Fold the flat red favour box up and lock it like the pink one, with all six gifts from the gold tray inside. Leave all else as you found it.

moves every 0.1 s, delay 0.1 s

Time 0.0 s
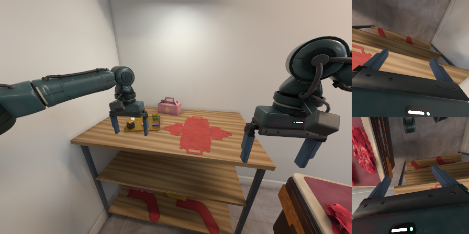C525 R556556308500600500401500512110e616513266 L455568359500600499401500512110e407523304 E508525

hold
B504500501
B513501503
B526502506
B538502508
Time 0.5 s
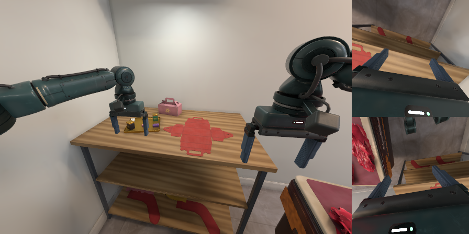C525 R556556308500600500401500512110e616513266 L455568359500600499401500512110e407523304 E508524

B548503510
B555504512
B560504514
B563504514
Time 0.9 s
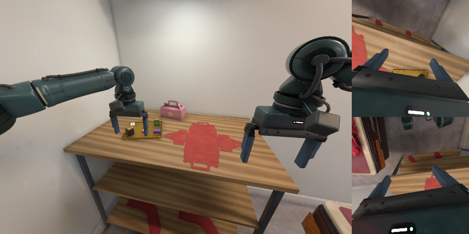C525 R556556308500600500401500512110e616513262 L455568359500600499401500512110e407523301 E508525

B562504514
B558504513
B552503512
B544503510
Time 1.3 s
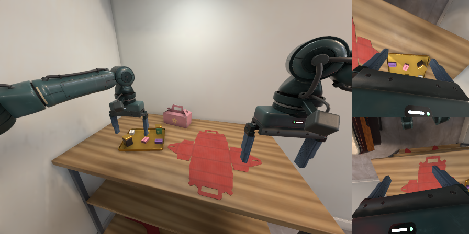C525 R556556308500600500401500512110e616513262 L455568359500600499401500512110e407523301 E508525

B533502507
B521501505
B509501502
hold
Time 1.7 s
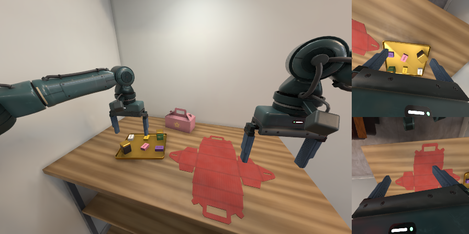C525 R556556308500600499401500512110e616513265 L455568359500600499401500512110e407523303 E508525

hold
hold
hold
hold
hold
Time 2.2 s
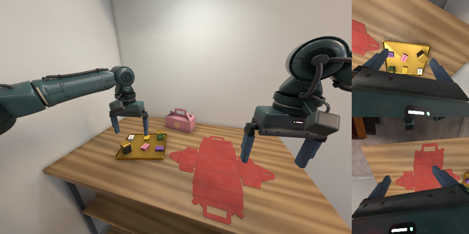C525 R556556308500600500401500512110e616513266 L456568359500600499401500512110e407523304 E508525

E497507
E488529
E477557
E469576
E469575
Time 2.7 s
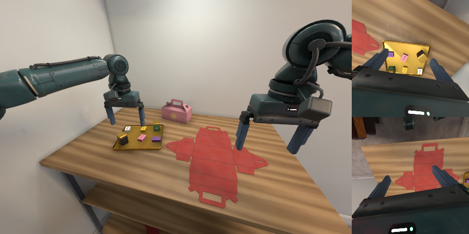C531 R553554311500600500400500508110e615511271 L450566358500600499400500508110e403521300 E505530

E479553
hold
hold
hold
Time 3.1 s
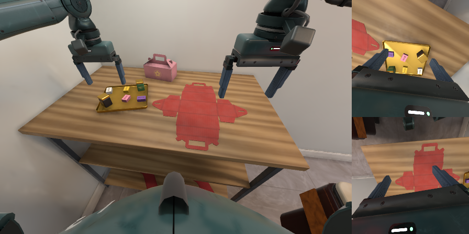C545 R544548318500600500400500498110e610506284 L437561354500600499400500498110e397516292 E499545

hold
hold
hold
R503503504500508500494 L505501501500508500494
R505506509500516500500 L511502503500516500500
